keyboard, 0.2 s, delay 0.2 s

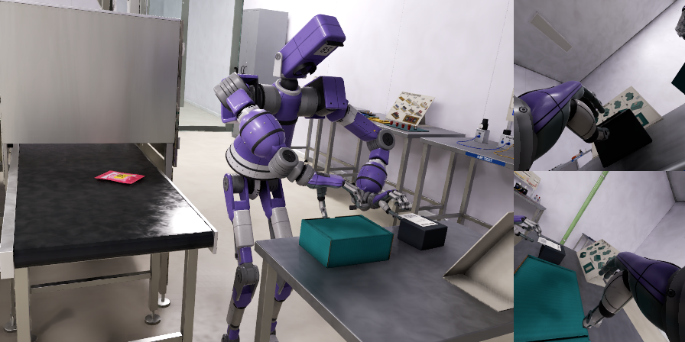R 289 433 1286, 47 88 -1, 88 -47 -2, 87, tips 15 -4 125, 21 98 125, 4 98 125, -13 99 122. L 585 535 1604, 48 34 -81, -17 94 30, 30, tips 15 -24 125, 24 -70 126, 6 -69 126, -10 -40 66. Base. Camera 612, 2 26 97, 100 -9 0

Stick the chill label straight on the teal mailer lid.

R> x1 L> d4 s6 x10 thumb 0 -6 0 index 0 6 0 middle 0 6 0
